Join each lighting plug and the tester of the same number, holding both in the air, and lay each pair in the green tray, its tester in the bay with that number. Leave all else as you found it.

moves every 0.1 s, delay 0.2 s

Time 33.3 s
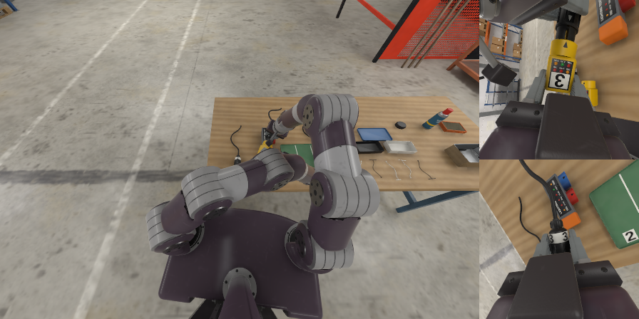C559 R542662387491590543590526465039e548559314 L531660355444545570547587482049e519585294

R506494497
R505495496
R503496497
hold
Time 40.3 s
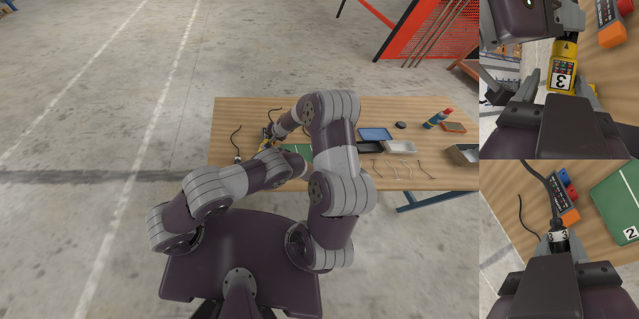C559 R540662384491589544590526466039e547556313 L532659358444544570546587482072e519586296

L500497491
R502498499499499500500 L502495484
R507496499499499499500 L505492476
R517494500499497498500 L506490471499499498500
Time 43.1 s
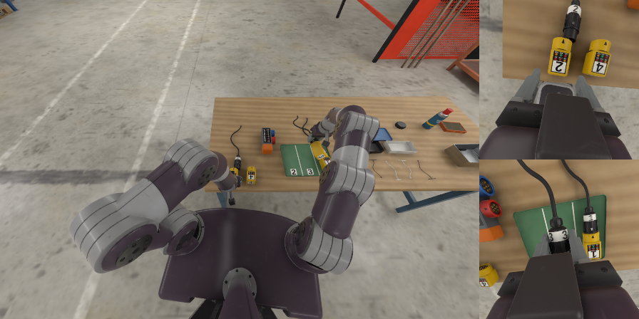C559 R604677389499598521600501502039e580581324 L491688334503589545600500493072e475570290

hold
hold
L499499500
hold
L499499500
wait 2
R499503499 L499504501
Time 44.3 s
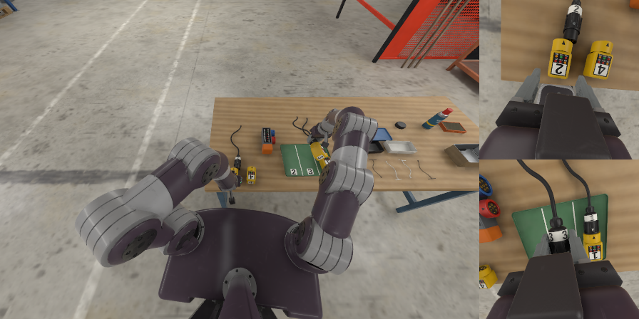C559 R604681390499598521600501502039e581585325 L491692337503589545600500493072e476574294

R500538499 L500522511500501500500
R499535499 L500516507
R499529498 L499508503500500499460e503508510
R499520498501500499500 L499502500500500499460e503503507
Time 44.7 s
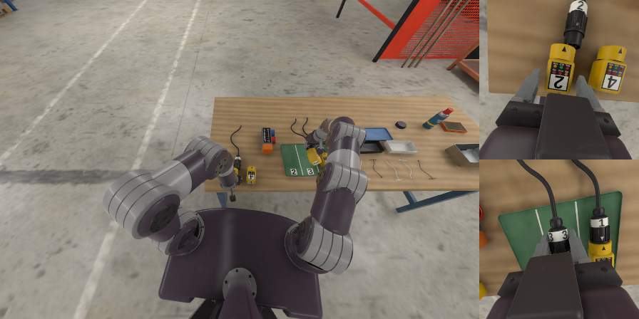C559 R604695389499598521600501502039e581594326 L491701341503589545600501492072e479581300

R499513499e501509501 L499500500500500500460e500501502
R499508499e501509502 L499500499500500500490e500501500
R499505499500500500516e500509500 L499501499500500500490e500501502
L499500499500500500490e501501501
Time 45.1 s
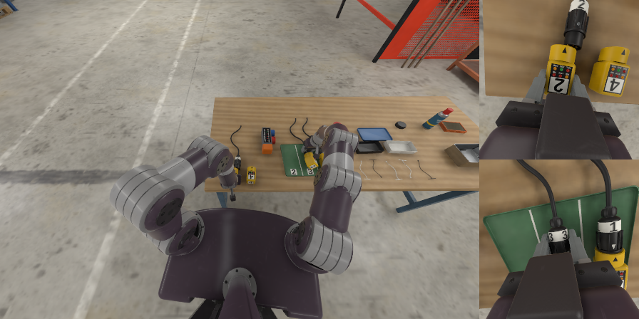C559 R604705390499598522600500502039e582604328 L491702342503589545600500492049e480583303

Le500502500
hold
hold
L499495499
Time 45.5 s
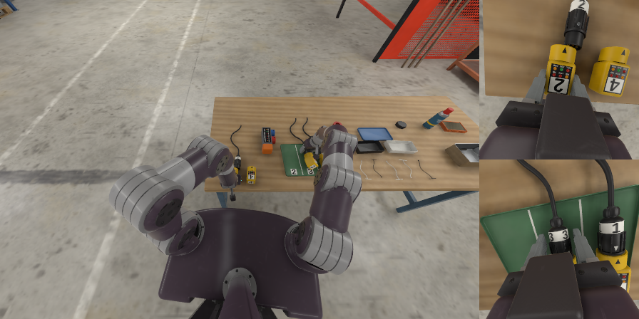C559 R604705389499598522600500502055e582604328 L491701342503589545600500492049e480582303

L499487499e499488500
L499476500
R499497499 L498468498500500499500
R499494498 L496465497500500496500
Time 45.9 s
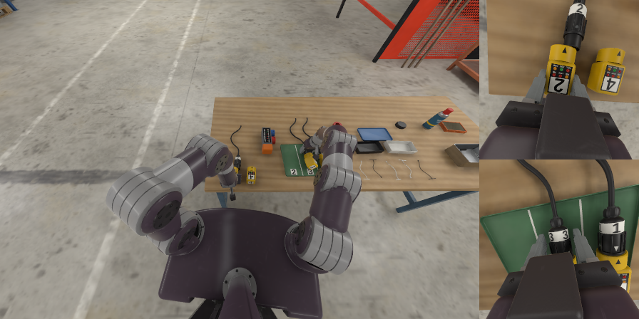C559 R604706389499598522600500502055e582605328 L491698342503589545600500492049e479578302

R499486497 L493465497500500493500
R498476496e500492499 L490472496500500489500e475478486
R497469494e497494494 L487480494499500486500e474486491
R492464493e496496491 L484487493498501484500e475489502
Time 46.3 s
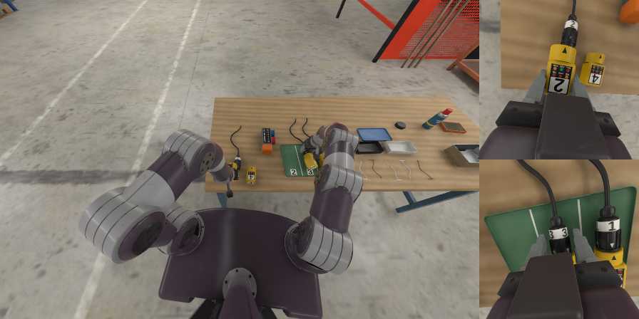C559 R604701389499598522600500502055e581601327 L489684341513588545599490492049e470567295

R484464491500500500509 L483489492498501483500
R473469490501501500500 L484490491498500481500
R463478489501501500500 L485490491498500481500
R455484490501501500500 L485488491498501481500
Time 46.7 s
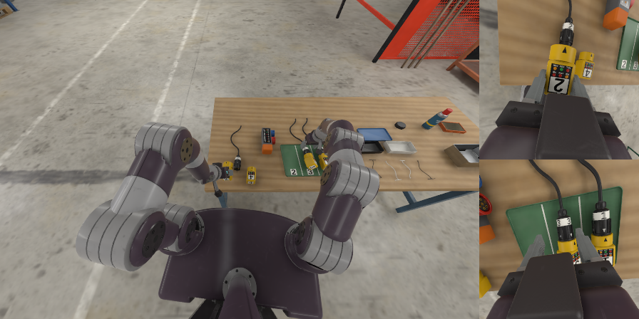C559 R600688387500597523600500502064e578594321 L483679339532585542594468492049e462563296

R451488489 L484488492499501481500
R449492489501501501500 L484488492499500481500
R448494489501501501500 L484488492499500482500
R449496488501501501500 L484488492499500482500
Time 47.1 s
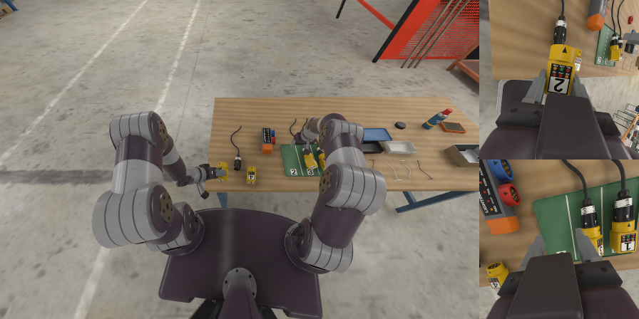C559 R581682382501597524600499500064e568581317 L477674336555573540581443493049e448562304

R448497488501501501500 L484487493499501481500
R448497489501501501500 L483487493498501481500
R448498489501501501500 L483487493499500482500
R449499489501501501500 L484487492499500482500
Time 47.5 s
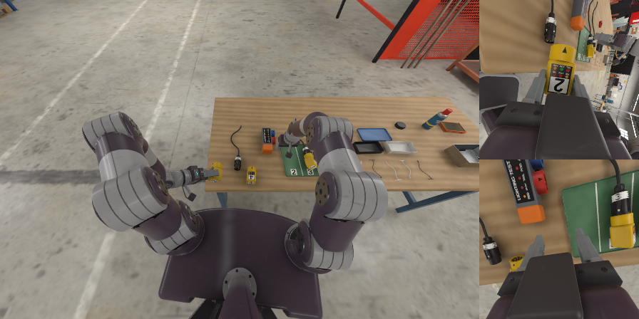C559 R559680378501596527600499498064e556575314 L470668333574556538562422494049e431566306

R448499489501501501500 L483487492499501482500
R449500488501501501500e484499496 L485488494499501483500e470518500
R448502489501501501500 L487490495499500485500
R449503489502501500500 L491493496500500490500
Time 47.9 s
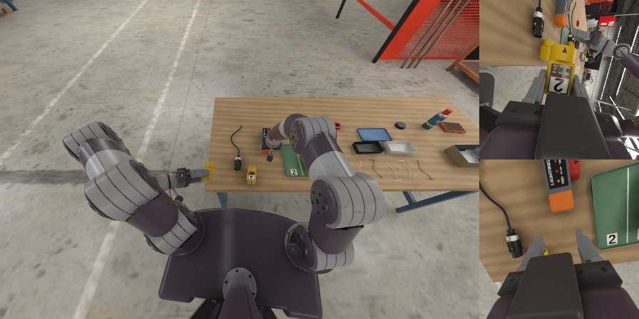C559 R537680374501596528600500496064e544573311 L463663329586536536539408497049e416572305

R449506488501501500500 L495495497500500494500
R452508490501501501500 L499496498500500497500
R455512491502501501500
R462514493502501501500
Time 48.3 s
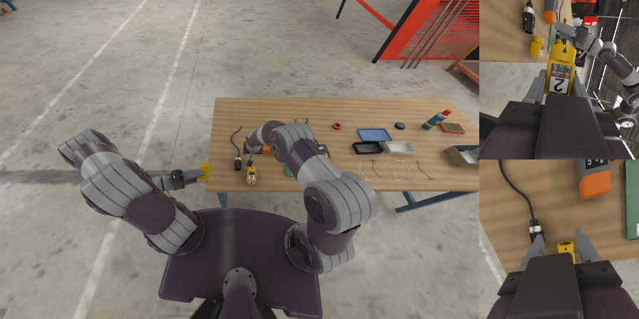C559 R513683370503595530600499494064e529577308 L459661328590523536526403498049e409578304

R469515496501501501500
R479514498
R489511499
R496506499501500501500 L501499499
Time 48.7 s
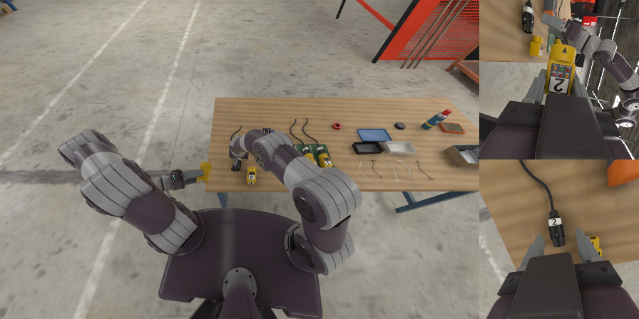C559 R500689368503595532600499492064e522583307 L459661328590523536526403498049e409578304

R499501499
hold
hold
hold
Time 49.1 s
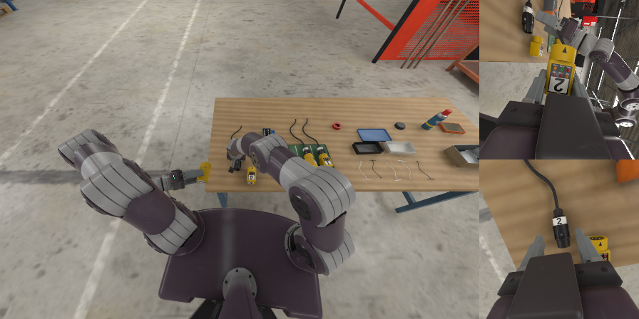C559 R498691368503594533600500492064e520586307 L459661328590523536526403498049e409578304

hold
R502500499
R504500500 L503499498
hold
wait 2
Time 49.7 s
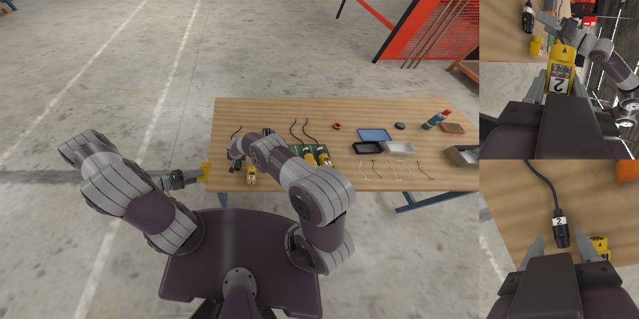C559 R499692368503595533600500492064e521586308 L460661328590523536526403498049e409578304

R501504500
R501510503
R501519507
R502526509
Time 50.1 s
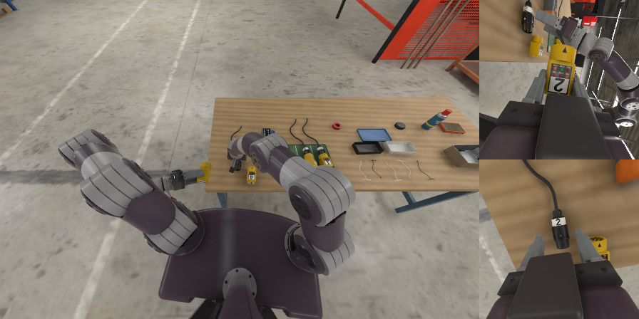C559 R499693369503595532600500492064e520588309 L460661328590523536526403498049e409578304

R502528509
R502524508
R502516505
R501508502
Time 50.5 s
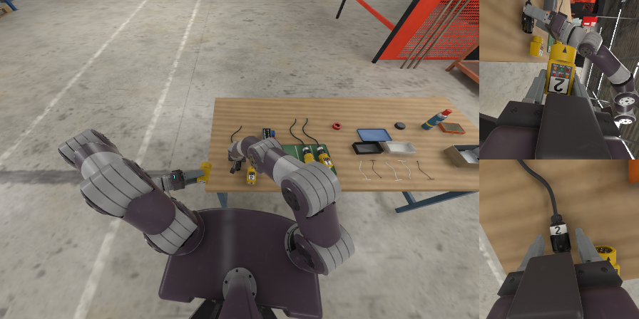C559 R499704373503595532600500492064e519599313 L460661328590523536526403498049e409578304

R500503501 L501499499
hold
R501499499
R501499499500499500460
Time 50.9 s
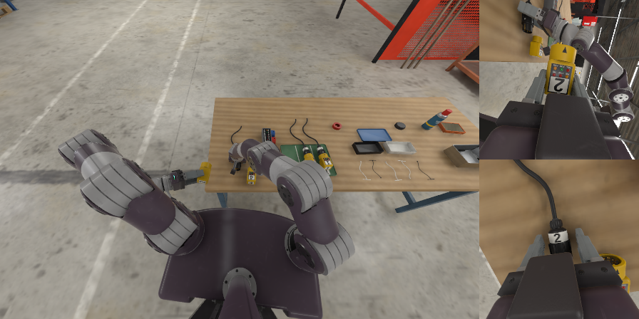C559 R499708374503595532600500492064e519602314 L460661328590523536526403498049e409578304

R501499499500499500460
R501499499500500500460
R501499498500500500490
R501498499500500500490
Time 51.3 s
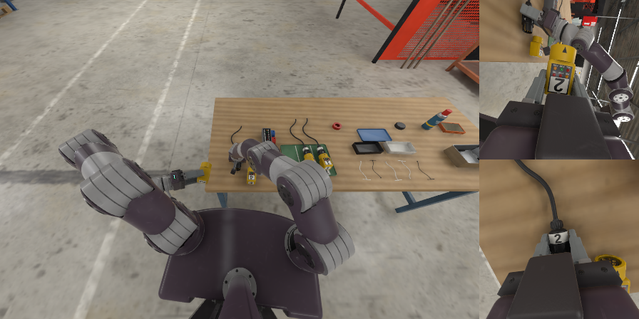C559 R499708374503595532600500493039e519602314 L460661328590523536526403498049e409578304

R501493499500500500490
R501486499
R501475499
R501464499
R501454499 L507497499
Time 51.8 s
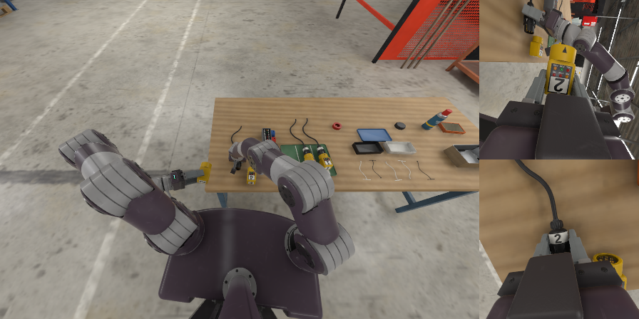C559 R499705374502595532600500493039e520599313 L460661328590523536526403498049e409578304

R503450499500500501500 L514496500
R508451503501501503500 L525495503
R514455507501501506500 L535494505
R523460509502501509500 L544494506
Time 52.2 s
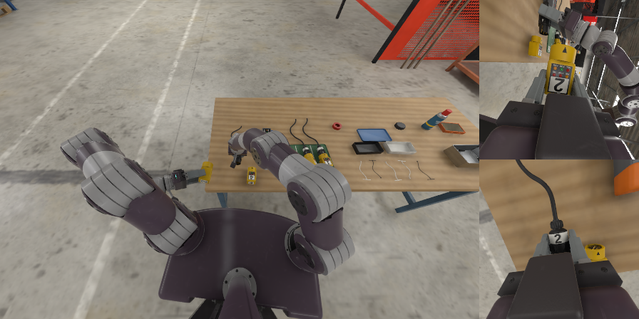C559 R500685374501594533600501493039e524580309 L464660329590523536526403498049e413577307

R528465509503502511500 L551494507
R528472504504502511500 L553497507
R525477499504502511500 L553500507
R517485494502501508500 L551502509
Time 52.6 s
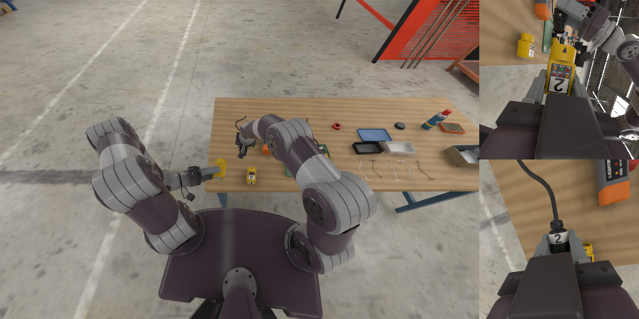C559 R509669378489592537598515491039e534568306 L483658332590524535526404498049e430576316

R510491493501501504500 L548504511
R504496495 L540504515
L532503516
R500499499 L521501515
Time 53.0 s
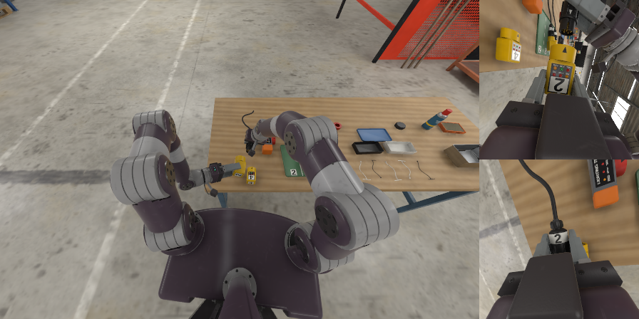C559 R514664376480590540596525490039e538565303 L502660336590524535526404498049e447577322

L512499511
L505498505
hold
L500499499501500499500
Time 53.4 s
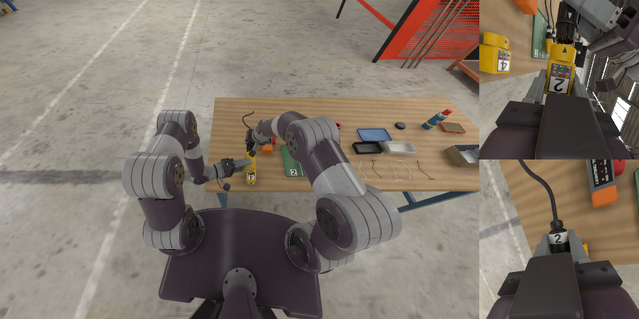C559 R515664376481590540596525490039e538565302 L512661342590524536526404498049e458578324

hold
hold
hold
hold
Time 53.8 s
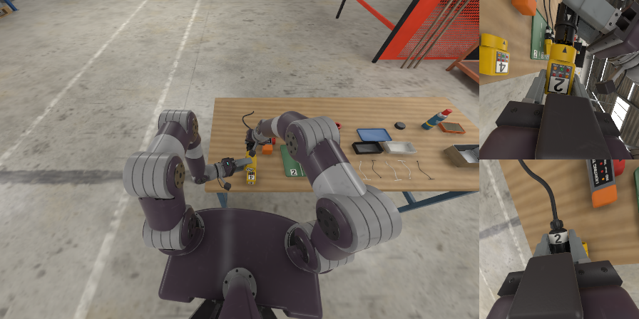C559 R515664376481590540596525490039e538565302 L512661343590523536526403497049e459579325

R500498498
R499498497 L499499499
hold
R500499499
hold
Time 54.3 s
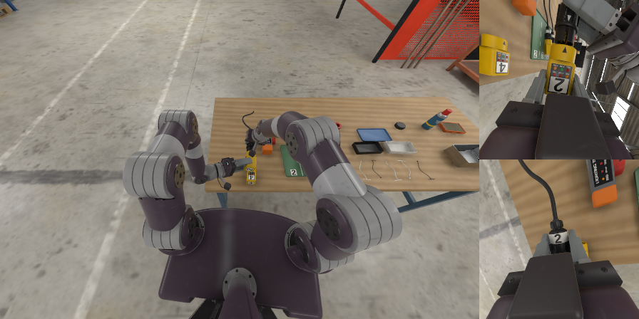C559 R515663376481590540596525490039e538565302 L512661343590523536526403497049e458579325

hold
R502498498501500501500
R504497498
hold
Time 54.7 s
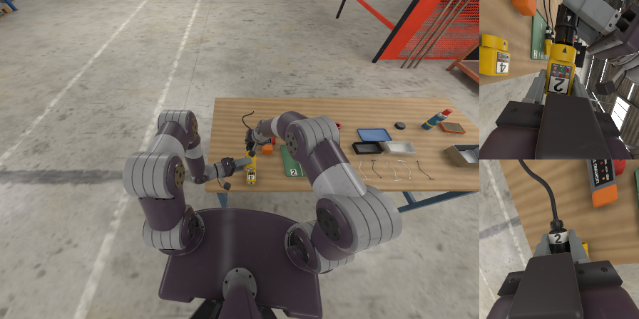C559 R515663375480590540596526490039e539565302 L512661343590523536526403497049e458579325

R501498498 L500499500
R500499497 L500499501
R500499496 L501499502
R500499496 L501499502
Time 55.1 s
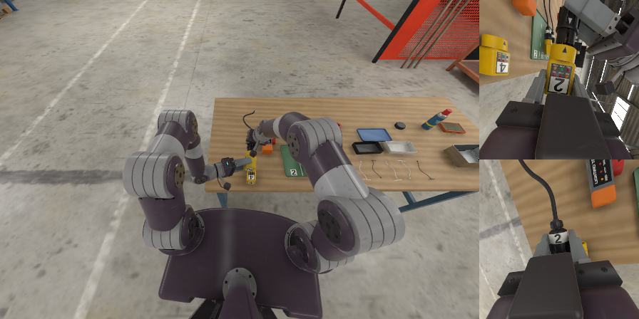C559 R516663375480589540596526490039e539564301 L512661343590523536525403497049e458579325

R500499495 L501499502
R499499494 L501500503500499500500
R499498494 L501500504
R500498494
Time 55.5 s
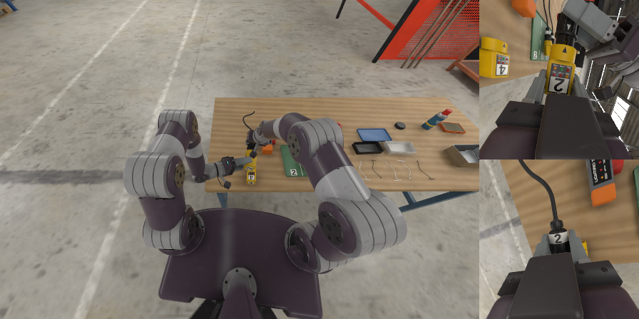C559 R515663374480589540596526490039e539564300 L512661344591523536525403497049e459579325

R500499495
hold
hold
R500498494498499500500 L501499504500498500500
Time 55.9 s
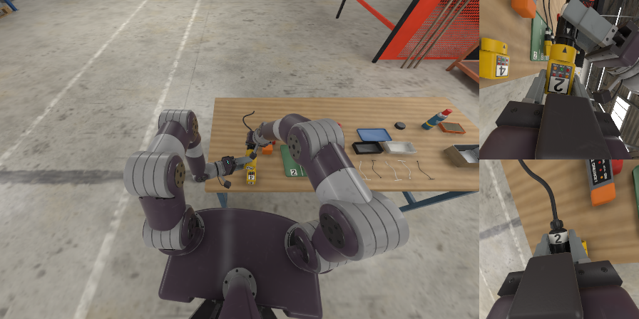C559 R515663373480589541596526490039e539564300 L512661345591523536525403497049e459579325

R499498492 L501499506
R499498490 L502499507501497501500
R500498490497500501500 L502500507
R501499490496501501500 L502500507500496500500
R500500490495502501500 L502501508500495500500
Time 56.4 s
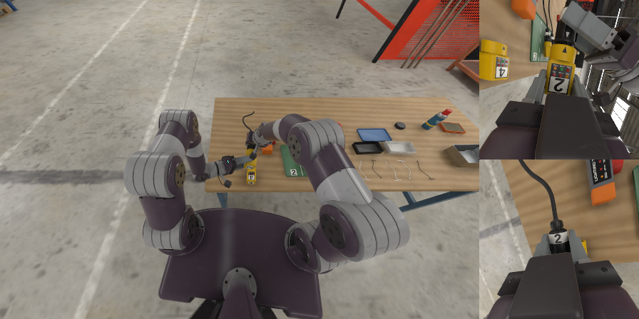C559 R515663373480589542596526491039e539563299 L512661346590523537525403497049e459579325

R499501490494500501500 L501501508502497500500
R498500490493498501500 L500501508503500500500
R497498490496496501500 L499499508500501501500
R497497490500496501500 L500498508496501501500
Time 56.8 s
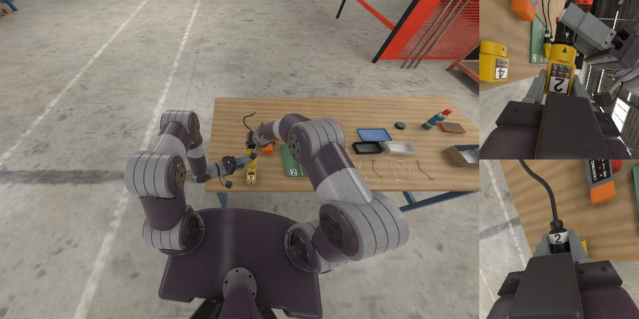C559 R515663372480589540596526490039e539563300 L513661346590522538525403496049e459580325

R500496490502500500500 L502497508496497501500
R501497489501503500500 L504498507496493501500
R502500489497504501500 L504500508499493500500
R501502490494504501500 L503502509502494500500
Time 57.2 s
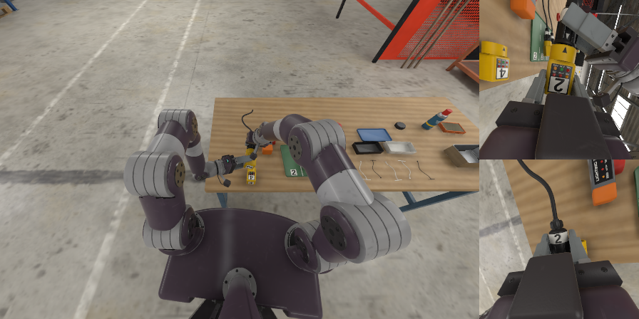C559 R515662372480589542596526492039e539563298 L512661346591523535525403496049e459578325

R499502491492500501500 L501502509503497500500
R497502490492497501500 L500502509503500500500
R497499490497496501500 L499499508500502501500
R498497489500496501500 L499497507497501501500
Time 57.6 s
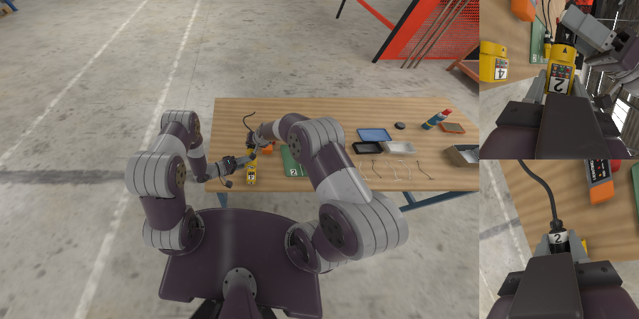C559 R515663372480590540596525490039e539563300 L513661346590521538525403495049e459580326

R500496489501499500500 L502496507496497501500
R501497490501502500500 L504498507496494501500
R501499490498504501500 L504500508499493500500
R501501490494504501500 L503502508502493500500
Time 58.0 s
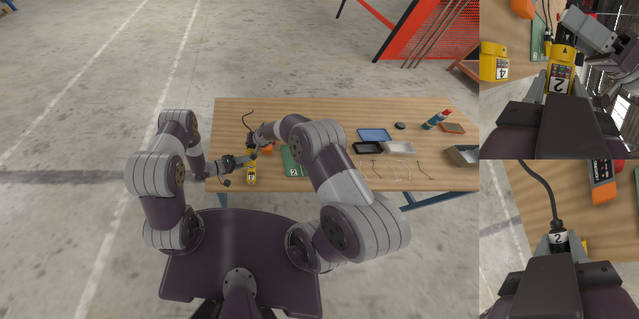C559 R515662372480589542596526492039e539563299 L512661346591523535525403497049e459578325

R499502491492500501500 L501502509503497500500
R498502491493497501500 L500502509503501500500
R497499490497496501500 L499500508500502501500
R497497489500496501500 L499497507497501501500
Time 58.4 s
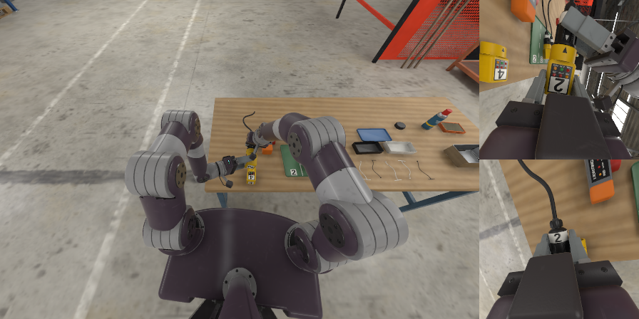C559 R515663372481589540596526489039e539562300 L513661347590522539525403496049e460579325

R499496489501499500500 L502496506496497501500
R501497489501502500500 L504498507496494501500
R501499490498503501500 L504500508499494501500
R500501491494502501500 L502502509502495500500
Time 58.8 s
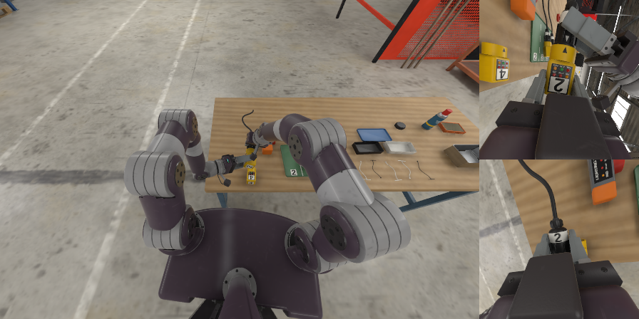C559 R515662372480589542596526492039e539562299 L512661347591523536525403497049e459578325

L501502509501497500500
R499500491496499501500 L500500507500499501500
R499499492497499501500 L500499504500500501500
R500499495498499500500 L500499501500500500500
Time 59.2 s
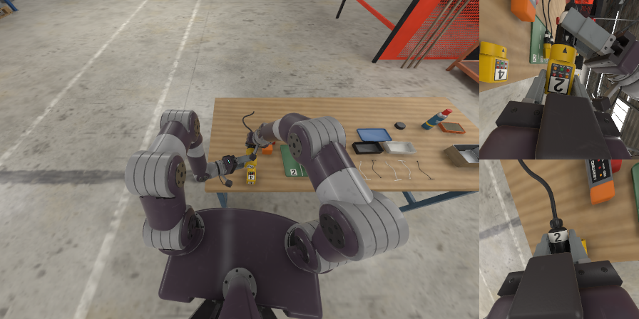C559 R515663372481589542596526490039e539562299 L513661347590522537525403497049e459579325

R500500498499500500500 L500499500499500500500
R500500500500500500500 L499499498500501500500
L499499498500501500500
hold
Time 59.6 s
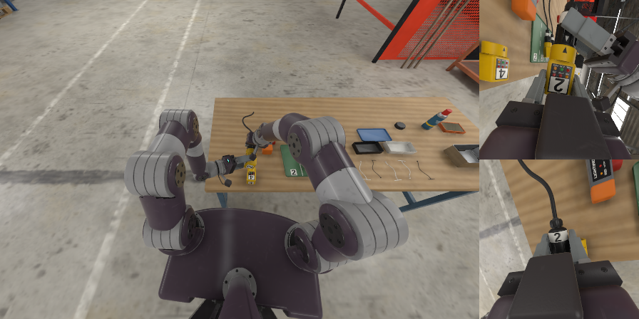C559 R515663372480589541596526490039e539562300 L512661347590523536526403498049e459579326

L500498498
R501498498 L501499499
hold
R500499498500499500500 L500499500500500500500
hold
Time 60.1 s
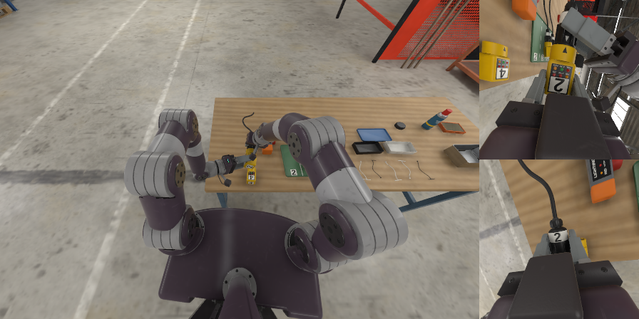C559 R515663372480589541596526489039e539562299 L512661347591523536525403497049e459579326

hold
hold
L500499499500500500523
hold
hold
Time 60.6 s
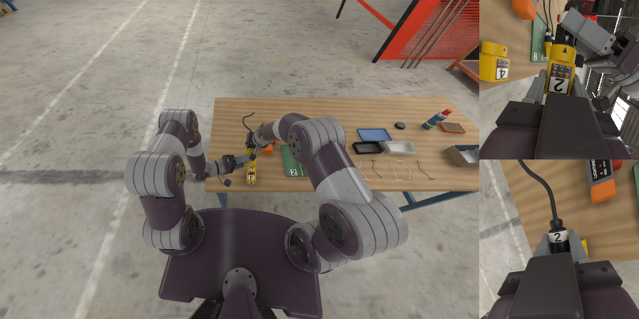C559 R515663372480589541596526490039e539562299 L512661347591523536526403497049e459579325

hold
hold
L496498496
R501499500 L491497492
R506499501 L484495486
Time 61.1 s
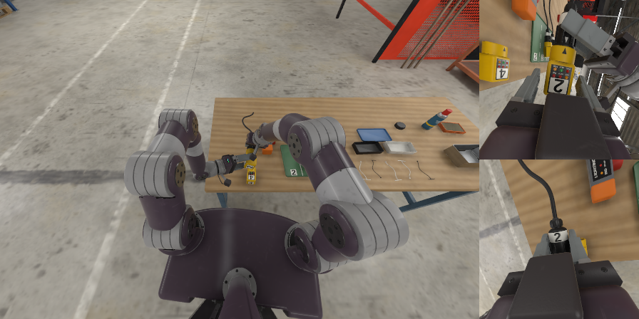C559 R515663371480589541596526490039e539562299 L512661347591523536526403498072e459579326

R513500502500499499500 L476493481
R523501505499499497500 L468491479e465493487
R534503508499499496500 L461491479
R543504511499498495500 L457492482
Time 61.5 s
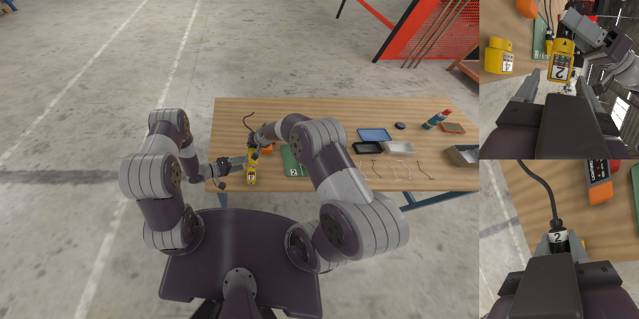C559 R519664372481590540596525491039e541563300 L503659341590523536526403498072e447576322

R549507512499498494500 L456493486
R552508513499498494500 L460495490
R553509514499498494500 L466496493
R553510513499497493500 L476498496
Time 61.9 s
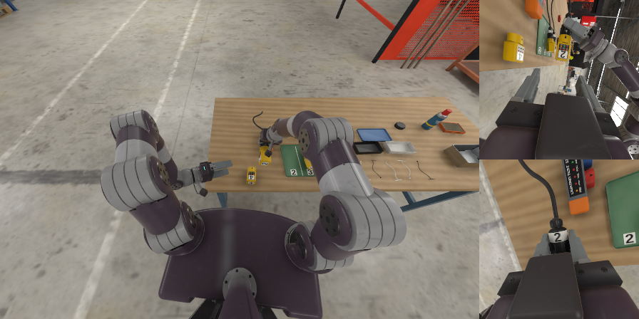C559 R535666377485591538598519494039e547566304 L487656335590523536525403498072e432574316

R552511513499497493500 L486500497500500501500
R552511513499498494500 L494500498
R551512513499498494500
R546512511499498494500
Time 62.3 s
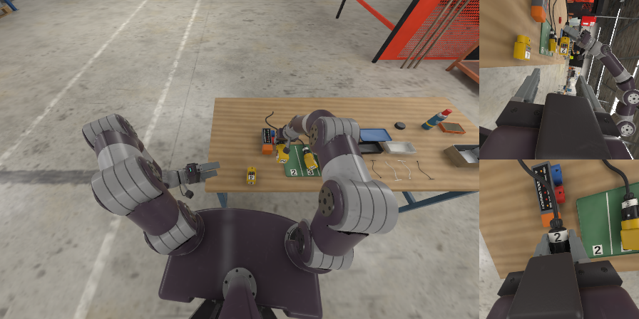C559 R560671384492593535600509499039e559573311 L475655333590523536526403498072e422572311

R539510510500499495500
R527506506500499496500
R516503503
R508501501500500498500
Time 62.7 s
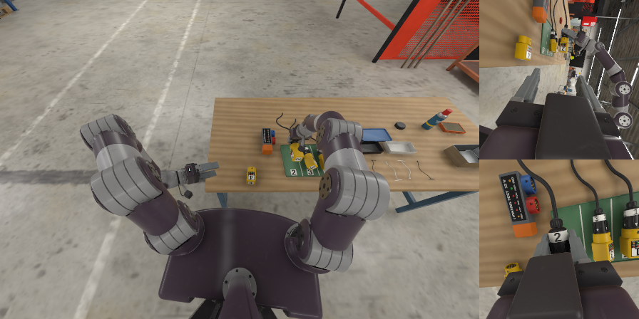C559 R578677389497594533600503502039e566580316 L475655333590524536526403498072e422572311

hold
hold
hold
hold
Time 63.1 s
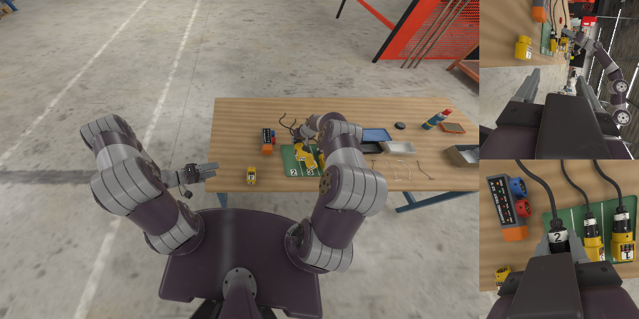C559 R581678390499594533600500502039e567581316 L475655333590523536526403498072e422572311

hold
R500503499
R500509499
R500518499
R500527499
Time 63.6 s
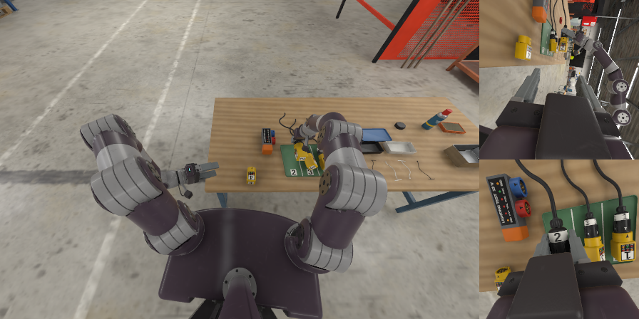C559 R581679390499594533600500502039e567582317 L475655333590523536526403498072e422572311

R500534499
R500539499
R500536499
R500530499
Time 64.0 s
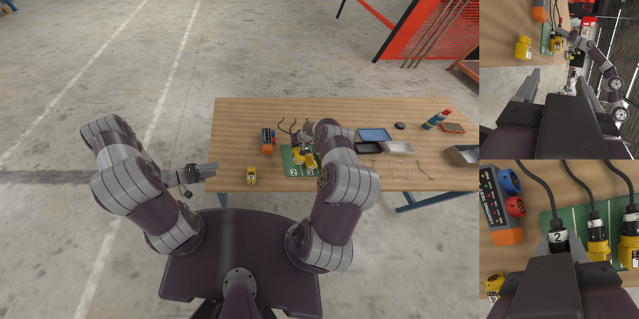C559 R581690390499594533600500502039e567590319 L475655333590523536526403498072e422572311

R500521498
R500514498
R500508498
R500505499500500500516
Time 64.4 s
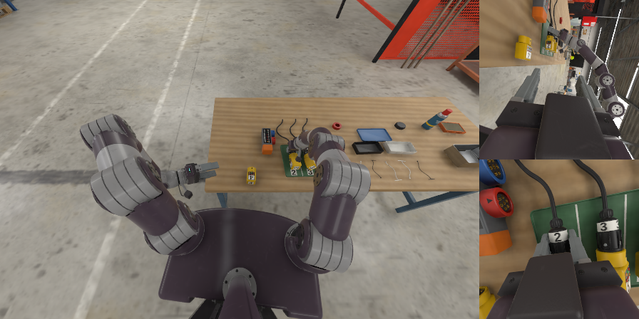C559 R581704390499594533600500502039e568601322 L475655333590524536526403498072e422572311

hold
hold
hold
R500499498
